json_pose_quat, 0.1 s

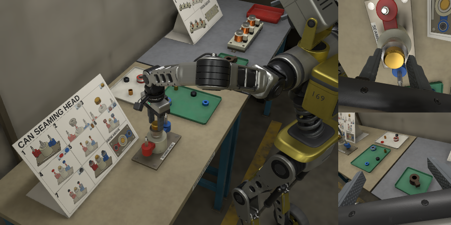R 373 -266 323, 50 80 -34, 86 -50 9, 110. L 305 484 131, 0 0 -100, 100 -3 0, 44. Base. Camera -478 1060 1004, 59 -48 -65, -64 -77 -1
{"right": {"position": [0.373, -0.266, 0.323], "rotation": [0.253, -0.697, -0.432, -0.514], "gripper": 0.110}, "left": {"position": [0.305, 0.484, 0.131], "rotation": [0.001, -0.718, -0.696, -0.001], "gripper": 0.044}, "base": [0.000, 0.000, 0.000]}

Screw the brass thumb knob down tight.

{"left": {"rotation": [0.001, -0.539, -0.842, -0.001]}}
